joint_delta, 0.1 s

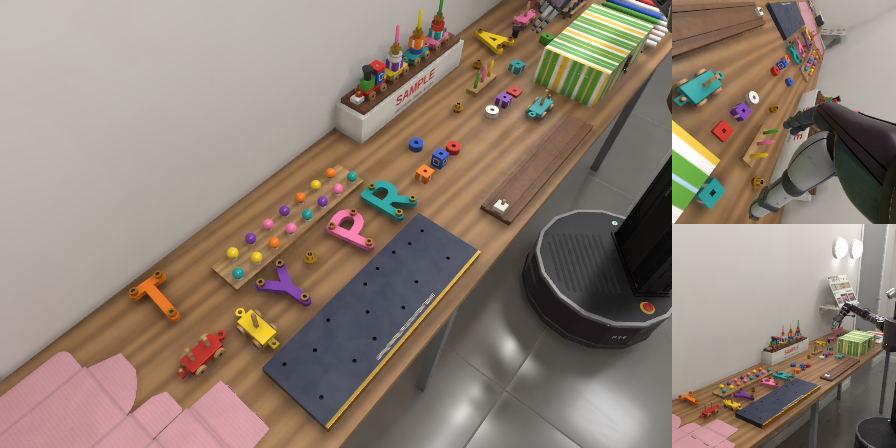R joints 72 88 -48 125 93 -70 -15, 411 -298 203, 24 -22 -95, 68 74 0, 81, tips 13 -11 103, 20 89 104, 5 90 105, -9 34 56, -18 33 50. Torso joints 580. Base. Camera 959 1068 994, 3 -61 -79, -100 -4 -1

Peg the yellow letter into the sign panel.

R501499502475509489472500t500504501i500495501m500495500r500500501l500500500
